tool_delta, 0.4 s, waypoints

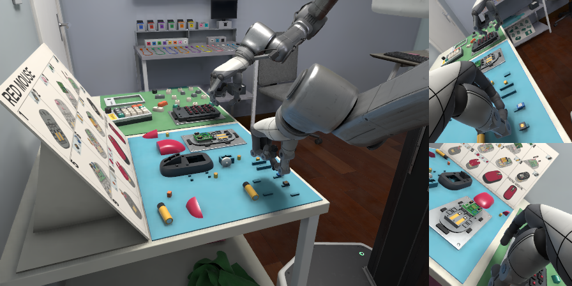R 30 304 893, -11 99 -12, -86 -15 -49, 21, tips 15 25 122, 17 77 124, 7 47 81, -11 43 72. L 126 323 551, 5 99 13, 44 9 -89, 0, tips 18 -43 122, 19 -59 124, 7 -47 76, -11 -44 67. Base. Camera 363, 0 44 90, 100 0 0

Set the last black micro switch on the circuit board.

R499500500500500500499t500500500i500500500m500500500r499500500 L478395495500500499500t499498499i500502499m500500499r500499499 B500500500
